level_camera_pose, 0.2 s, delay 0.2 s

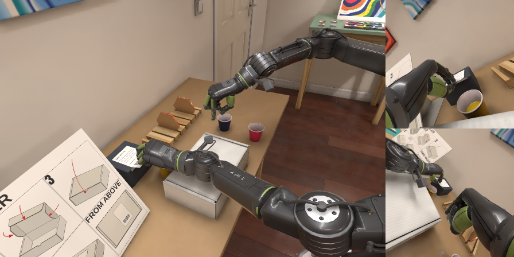R 45 461 683, -31 95 -6, -92 -32 -21, 0, tips 21 44 80, 17 47 124, 6 44 74, -10 40 67, -22 39 60. L -174 527 566, -63 70 33, 66 71 -23, 0, tips 15 -40 123, 24 -53 125, 7 -55 125, -10 -41 61, -22 -40 55. Base. Camera 614, -3 60 80, 100 5 0
R511615421469595494408468479000t500500500i500500500m500500500r500500500l500500500 L457632391437570533566571477000t500500500i500500500m500500500r500500500l500500500 B500500500

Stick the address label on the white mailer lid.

Rt500501500i500501500l500500501 L455626392433565536562575479000t501487495i498509497m499508497r500500498l500499498
